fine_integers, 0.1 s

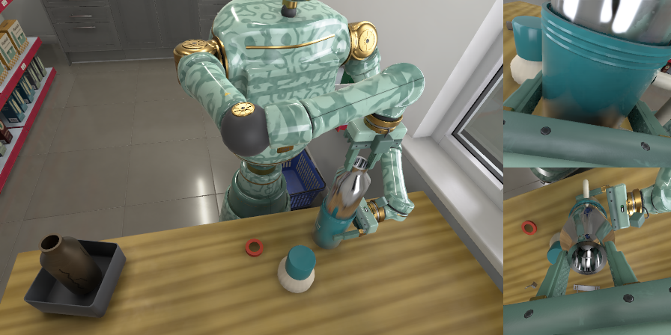R 396 45 337, 0 -1 -100, 25 97 -1, 45. L 397 37 89, -21 -96 -18, -98 21 0, 93. Base. Camera 716 -397 817, -61 30 -73, 39 92 5
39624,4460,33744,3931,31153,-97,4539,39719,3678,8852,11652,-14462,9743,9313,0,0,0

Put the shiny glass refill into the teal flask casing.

39580,4412,29775,3936,31168,-123,4128,39711,3663,8812,11652,-14462,9751,8722,12,8,-1
